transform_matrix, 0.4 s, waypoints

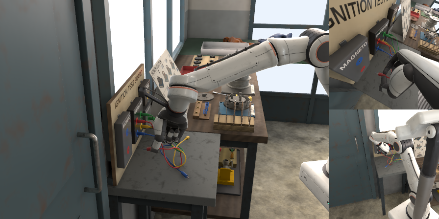R 746 -112 108, 37 13 -92, -25 -94 -23, 0, tips 22 51 155, 26 78 157, 9 64 89, -14 61 80, -31 60 73. Base. Camera 867 906 724, -14 -90 -41, -99 16 -1
matrix: 0.894 -0.252 0.371 0.746 -0.318 -0.939 0.128 -0.112 0.317 -0.232 -0.920 0.108; gripper: 0.000; thumb: 0.022 0.051 0.155; index: 0.026 0.078 0.157; middle: 0.009 0.064 0.089; ring: -0.014 0.061 0.080; little: -0.031 0.060 0.073
base: 0.000 0.000 0.000

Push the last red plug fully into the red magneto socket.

matrix: 0.890 -0.219 0.401 0.782 -0.300 -0.942 0.152 -0.113 0.344 -0.256 -0.903 0.104; thumb: 0.025 0.057 0.152; index: 0.027 0.072 0.154; middle: 0.009 0.064 0.090; ring: -0.014 0.061 0.079
